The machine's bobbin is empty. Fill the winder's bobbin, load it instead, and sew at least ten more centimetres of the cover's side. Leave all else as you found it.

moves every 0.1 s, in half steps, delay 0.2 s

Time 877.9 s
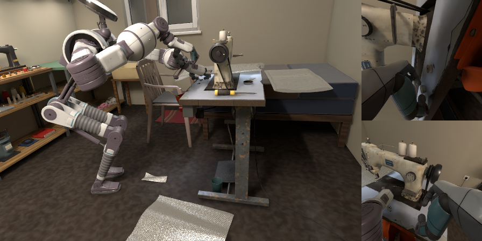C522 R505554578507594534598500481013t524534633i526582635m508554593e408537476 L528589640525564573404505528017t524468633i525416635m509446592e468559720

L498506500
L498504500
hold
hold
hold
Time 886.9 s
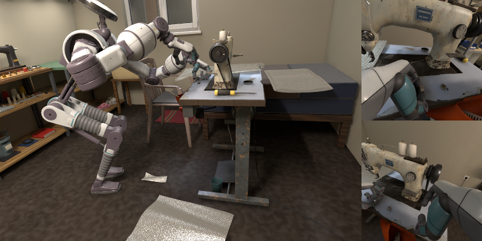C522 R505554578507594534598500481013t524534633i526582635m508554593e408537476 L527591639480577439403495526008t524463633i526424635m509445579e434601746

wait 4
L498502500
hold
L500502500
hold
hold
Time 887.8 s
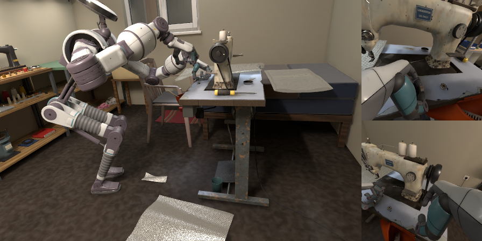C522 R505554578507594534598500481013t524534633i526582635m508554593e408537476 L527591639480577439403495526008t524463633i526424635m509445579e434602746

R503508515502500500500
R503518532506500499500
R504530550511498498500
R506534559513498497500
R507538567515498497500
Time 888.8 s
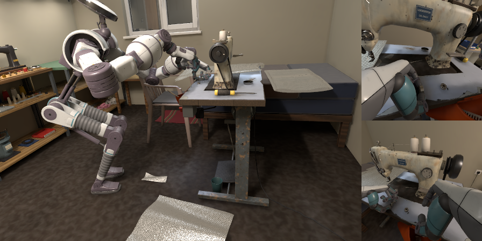C522 R508566602509587549598500482013t524534633i526582635m508554593e420548483 L527591639480577439403495526008t524463633i526424635m509445579e434602746

R516542563517498496500
R521544560519500496500 Lt500495498
R525546557521500497500 Li501505499
R530548556524500495500 Li500504499
R533548553524500495500e510554527 Li501504499
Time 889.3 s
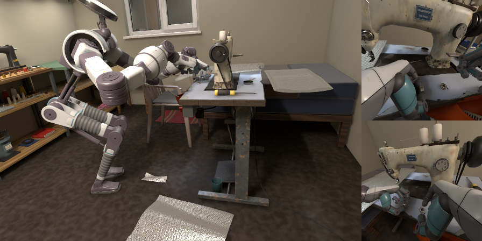C522 R512576618510578561599501483013t524534633i526582635m508554593e427560490 L527591639480577439403495526008t524463633i527424635m509445579e434602746

R533546551524502495500e510554527 Lt501494498i501505498
R529538542520502494500 Li501506498
R521530532515502495500 Lt501496499i501504499
R513516515509500498500 Lt501495498i501504498
R504506507504500499500 Lt501494498i501505498
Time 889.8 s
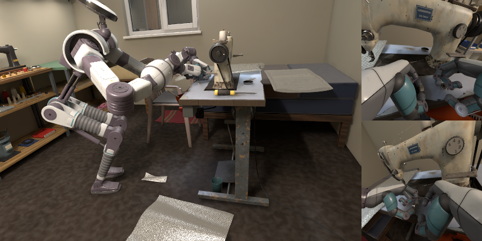C522 R520586630513566574598500483013t524534633i526582635m508554593e429573496 L527591639480577439403495526008t524463633i527424636m509445579e434602746

Lt501493498i501506497
Lt501496499i500504498
hold
hold
L500502500499500498500
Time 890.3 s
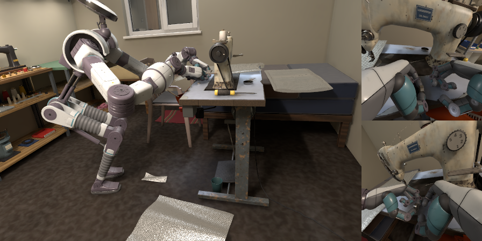C522 R520587631513564575598500483013t524534633i526582635m508554593e429574497 L527591639480577439403495526008t524463633i527424635m509445579e434602746

Lt501494498i501506498
L500502502499500496500t501495498i501505498
L500502500499500496500
Lt500496499i500504499
L500500500
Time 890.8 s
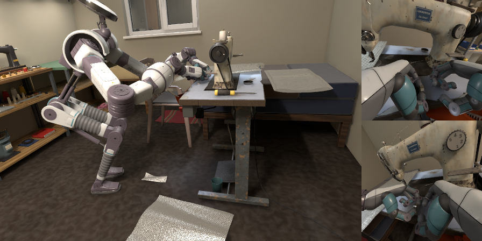C522 R520587631513564575598500483013t524534633i526582635m508554593e429574497 L527592639482577439403498526008t525463632i527424635m509445579e433603746

hold
Li501504498
Lt500497499i500503498
Lt500499500i500501500
Lt500501500i500500501
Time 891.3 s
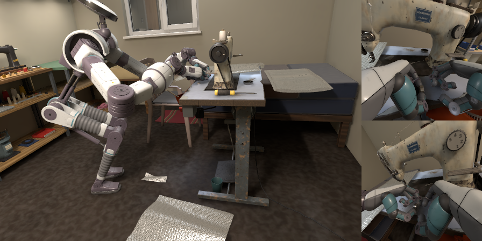C522 R520587631513564575598500483013t524534633i526582635m508554593e429574497 L527591639483577439403499526008t524463633i526424636m509445579e433603746

Li500499500
Lt500501500
Lt500501500i500499500
Li500499500
hold
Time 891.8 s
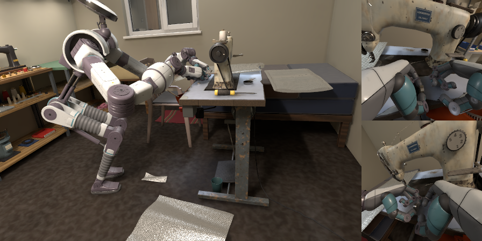C522 R520587631513564575598500483013t524534633i526582635m508554593e429574497 L527591639483577439403499526011t524465633i526423636m509445579e433603746

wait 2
Lt500503500i499496500
hold
Lt500501500i499496500
Lt500499500
Lt500498500
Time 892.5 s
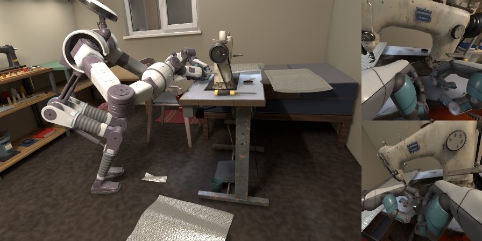C522 R520587631513564575598500483013t524534633i526582635m508554593e429574497 L527591639483577439403499526015t524468633i526419635m509445579e433603746

hold
hold
Li499500501
hold
hold
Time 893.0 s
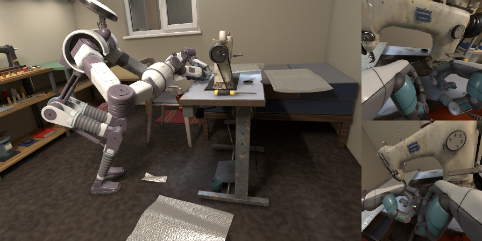C522 R520587631513564575598500483013t524534633i526582635m508554593e429574497 L527591639483577439403499526014t524466633i526418636m509445579e433603746

hold
hold
L500502498500496500500i499501501
L499502498500492500500
L499502498500490500500
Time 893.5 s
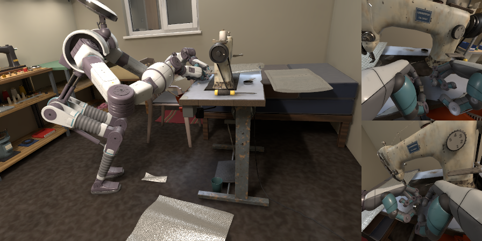C522 R520587631513564575598500483013t524534633i526582635m508554593e429574497 L527591639483577438403499525013t524466633i526419636m509445579e433603746

L499502498500490502500
hold
Li499500500
hold
hold
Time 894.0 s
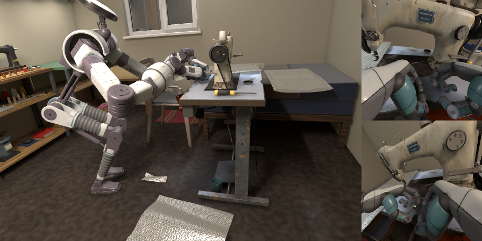C522 R520587631513564575598500483013t524534633i526582635m508554593e429574497 L527591638487577437402499519013t524466633i526420636m509445579e432604746

L500500500499500496500
L498500500499500494500i499499499
L498498500498500491500
L500498500498500493500m500500501
Li500499500m500501506
L500500500500500498500m500500507
Lm500500507
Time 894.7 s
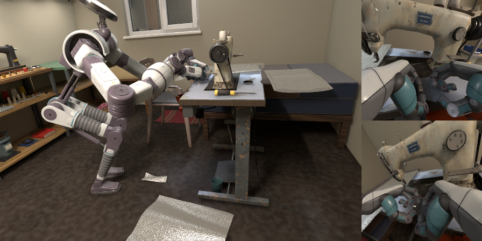C522 R520587631513564575598500483013t524534633i526582635m508554593e429574497 L527591638491576436402504519013t524466633i526418636m509445580e430605747

Lm500500507
Lm500501506
Lt500497501i500504500m500500504
Lt500495501i501505500
Lt500496500i501505500
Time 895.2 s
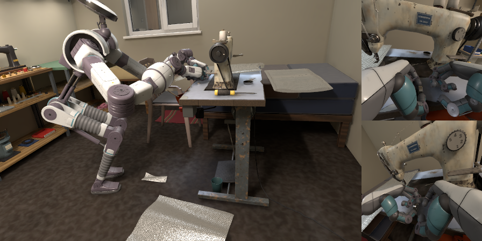C522 R520587631513564575598500483013t524534633i526582635m508554593e429574497 L527591638491577436402504519013t524466633i526418636m509446591e430605747

Lt500502499i500501499
Lt500500498i500503498m500500499
Lt501497498i501504498m500501496
Lt501495498i501504498
Lm500500496
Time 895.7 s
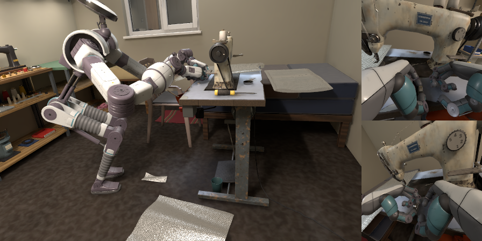C522 R520587631513564575598500483013t524534633i526582635m508554593e429574497 L527591638491577436402504519010t524464633i526422635m509445592e430605747

Lt500495499i500505498m500500496
Lm500500496
Lm500500496
Lm500500496
hold
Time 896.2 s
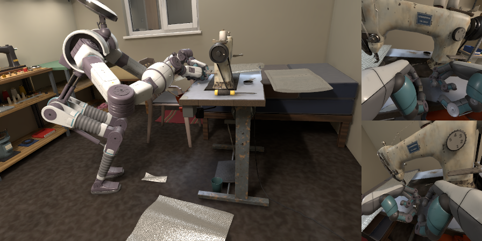C522 R520587631513564575598500483013t524534633i526582635m508554593e429574497 L527591638491577436402504519008t524463633i526423635m509446585e430605747

Lm500500497
hold
Lm500499498
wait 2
Lt501491497i501508497m500500501
Lt502486494i503513494
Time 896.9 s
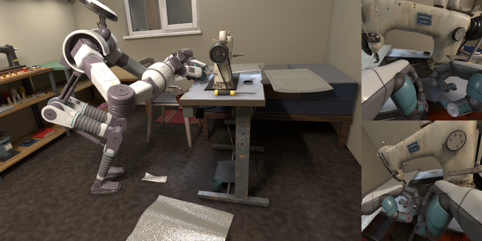C522 R520587631513564575598500483013t524534633i526582635m508554593e429574497 L527591638491577436402504519008t524463633i526423635m509445579e430605747

Lt502485494i503514494m500499500
hold
hold
Lm500500499
hold
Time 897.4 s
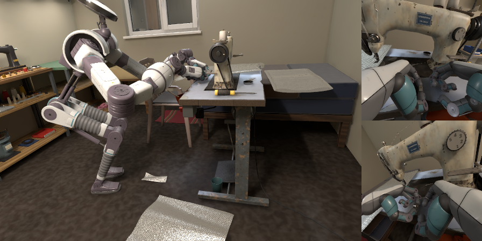C522 R520587631513564575598500483013t524534633i526582635m508554593e429574497 L527591638491577436402504519007t524461632i528424635m509444579e430605747

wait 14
Lt501493498i500508497
Lt500501500i500501500
Li501500500
L500502500t500499499
Li500501499
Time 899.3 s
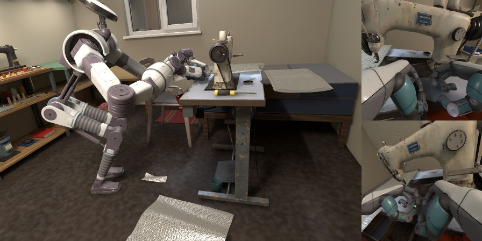C522 R520587631513564575598500483013t524534633i526582635m508554593e429574497 L527591638491577436402504519009t524463633i527423636m509444579e430605747

hold
Lt500498500
Li500502499
hold
Lt500497499i500503499
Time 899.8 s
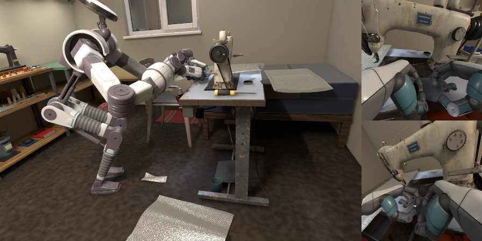C522 R520587631513564575598500483013t524534633i526582635m508554593e429574497 L527591638491577436402504519009t524463633i527422635m509444579e430605747

hold
Lt500499499i500501499
Li501501499
hold
Li501501500
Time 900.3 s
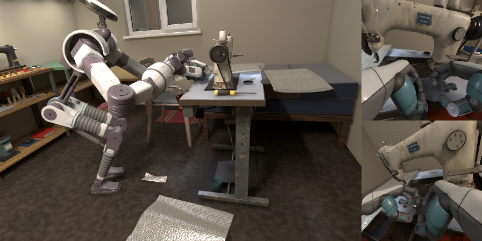C522 R520587631513564575598500483013t524534633i526582635m508554593e429574497 L527591638491577436402504519010t524463632i527422635m509444579e430605747

hold
Lt501499500
hold
hold
Li499501499
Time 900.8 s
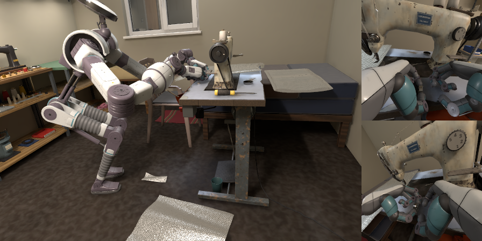C522 R520587631513564575598500483013t524534633i526582635m508554593e429574497 L527591638491577436402504519010t525463633i528422635m509444579e430606747

Lt500502500i499498499
hold
hold
Li500498501m500501503
Li499498501m500501507
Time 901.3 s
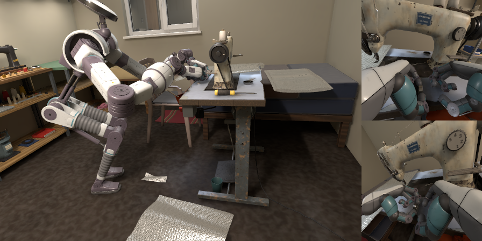C522 R520587631513564575598500483013t524534633i526582635m508554593e429574497 L527591638491577436402504519013t525465633i527420634m509444579e430606747

Lm500500507
Lt499500501m500500508
Lm500500507
hold
hold
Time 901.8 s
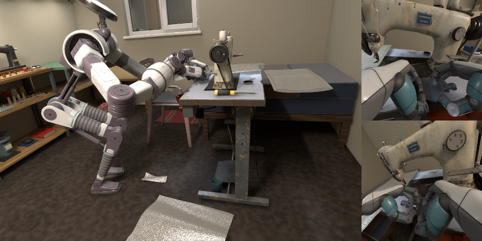C522 R520587631513564575598500483013t524534633i526582635m508554593e429574497 L527591638491577436402504519013t524465633i526418635m509445590e430605747

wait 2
L500500502498496500500
L500500502498494500500
L500502502500494500500
L501500502500494500500
Lt500501500
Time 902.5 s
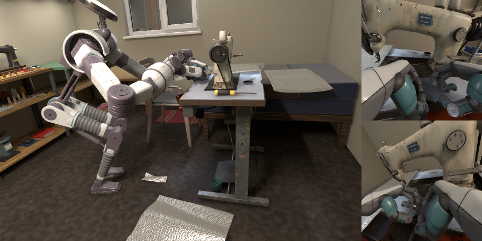C522 R520587631513564575598500483013t524534633i526582635m508554593e429574497 L527591639493576436401505516013t524465633i526418635m509445592e429606747

hold
hold
Lt500497500i500504500m499500501
Lt500495500i500505500
Li500505500
Lt500501500i500501500
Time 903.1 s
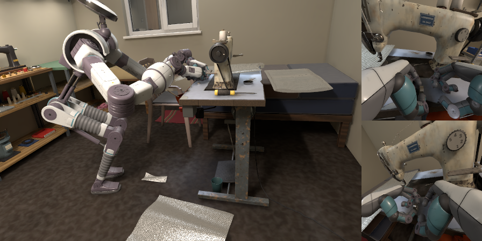C522 R520587631513564575598500483013t524534633i526582635m508554593e429574497 L527591639494576436401505514010t524463633i526421636m508445592e429607747

Lt500500499i501503498m500500499
Lt500497498i501504497m501500496
Lt501495498i501505498
Lt500495498m500500496
Li500505499m500500496
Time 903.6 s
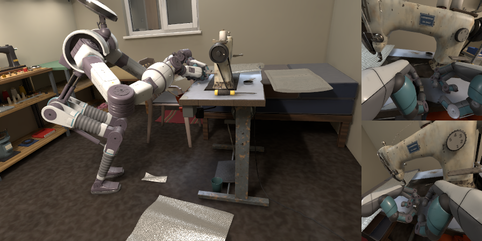C522 R520587631513564575598500483013t524534633i526582635m508554593e429574497 L527591639494576436401505514009t524463633i527422635m509445590e429607747

Lt500495498m500500496
Lm500500496
Lm500500496
hold
Lt501495499i501506498m500500496
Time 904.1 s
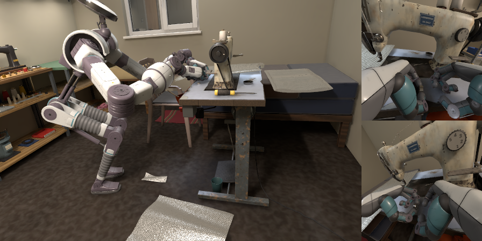C522 R520587631513564575598500483013t524534633i526582635m508554593e429574497 L527591639494576436401505514008t524462632i526423635m509445583e429607747

hold
hold
hold
Lt501491497i502509496m500499501
Lt501486495i502514493
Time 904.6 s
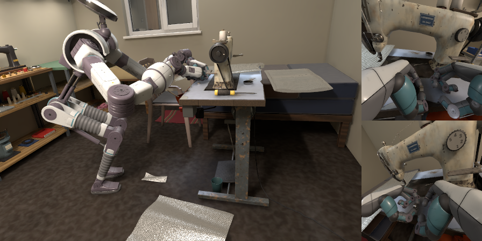C522 R520587631513564575598500483013t524534633i526582635m508554593e429574497 L527591639494576436401505514008t525462633i526423636m509445579e429607747

Lt501486494
Lt501485494i503515492m500500499
hold
hold
hold
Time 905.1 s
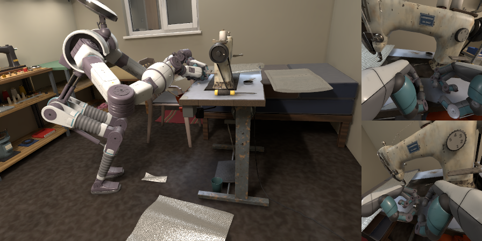C522 R520587631513564575598500483013t524534633i526582635m508554593e429574497 L527591639494576436401505514006t524461632i526423635m509444579e429607747

hold
hold
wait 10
L500496500
L500494500
L500494500
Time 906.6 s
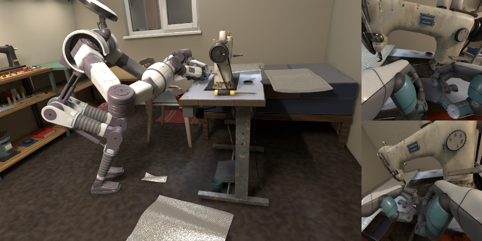C522 R520587631513564575598500483013t524534633i526582635m508554593e429574497 L527591639494576436401505514006t524461633i526424635m509444579e429607747

hold
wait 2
R503502503
R509504506
R511506507
R513506507
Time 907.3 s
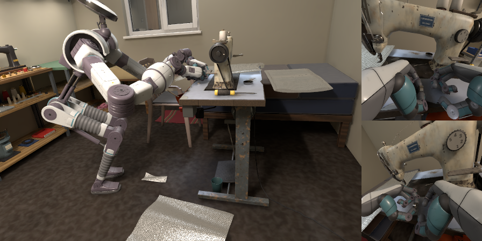C522 R521587632513564575598500483013t524534633i526582635m508554593e430574498 L527590639494576436401505514006t524461633i526424635m509444579e429606747

R510506509
R510504509
R510504509
R511506507
R511506507
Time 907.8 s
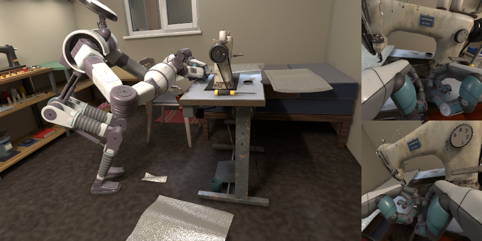C522 R524588634513564575598500483013t524534633i526582635m508554593e432576500 L527590639494576436401505514006t524461633i526424635m509444579e429606747

R511506507
R507502506
Lt503486495
hold
hold
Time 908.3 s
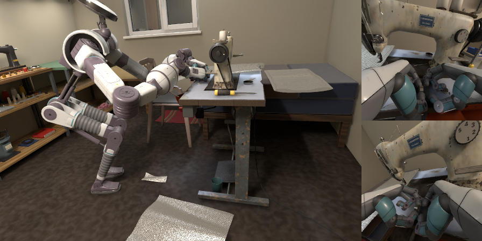C522 R526590635513564575598500483013t524534633i526582635m508554593e433577502 L527590639494576436401505514006t524461633i526424635m509444579e429606747

R500500500
R501500502
R501500504
R501500504
hold
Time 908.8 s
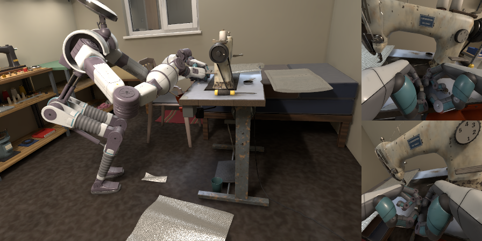C522 R526590635513564575598500483013t524534633i526582635m508554593e433578502 L527590639494576436401505514006t525461633i526424635m509444579e429606747

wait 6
R498500500
hold
hold
hold
R500500502
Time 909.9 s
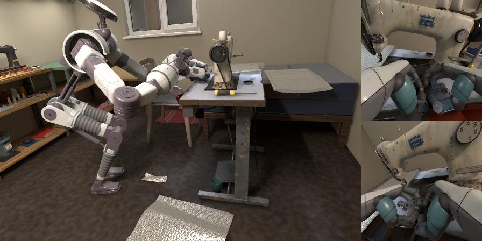C522 R526590636513564575598500482013t524534633i526582635m508554593e433578502 L527590639494576436401505514006t525461633i526424635m509444579e429606747

R498500501
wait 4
R498500501
hold
hold
Lt501490496i502512494
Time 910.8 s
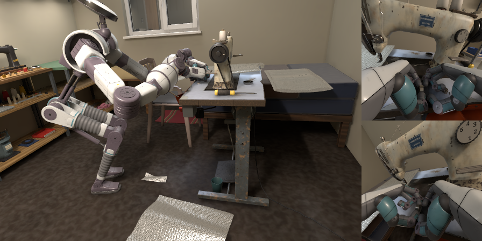C522 R525590636513564575598500482014t524534633i526583635m508554593e433578502 L527590639494576436401505514006t525461633i526424635m509444579e429606747

Lt500494498i501508497m500499499
hold
Ri500499500 Li501507497
hold
R498500500
Ri500498500
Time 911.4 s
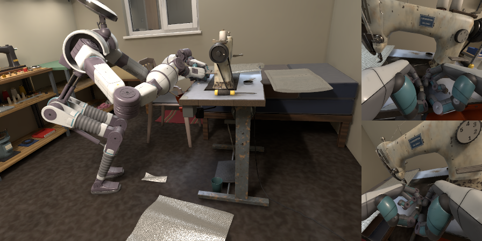C522 R525590636513564575598500482014t524534633i526583635m508554593e433578502 L527590639494576436401505514008t525462633i526423636m509443578e429606747

hold
R500500502
Ri500498499 Li502508496m500501501
Lt501490497i502510495
Lt501488496i502512494
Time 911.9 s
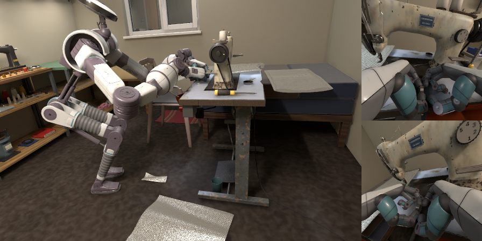C522 R525590636513564575598500482014t524534633i525583636m508554593e433578502 L527590639494576436401505514008t524462633i526424636m509443578e429606747

R498500501 Lt502487495i502513494
Ri500498499 Lt502485494i502514493
Li503514493
hold
hold
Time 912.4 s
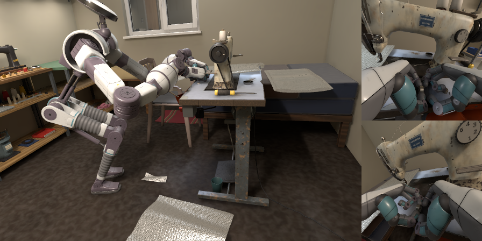C522 R525590636513564575598500482014t524534633i526583636m508554593e433578502 L527590639494576435401505514007t524462633i527425635m509444579e429606747

Ri500497499
R496500501
hold
hold
hold
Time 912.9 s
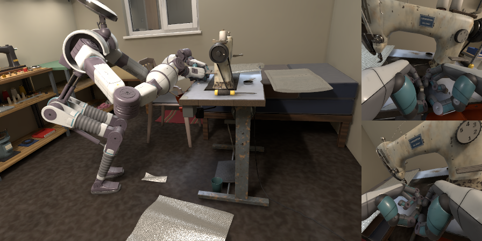C522 R525589636513564575598500482014t524534633i526583635m508554593e433578502 L527590639494576435401505514007t524462633i528425635m509444579e429606747

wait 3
R496502501i500496498
hold
R496500499 Lt504484494
Ri501495498
hold
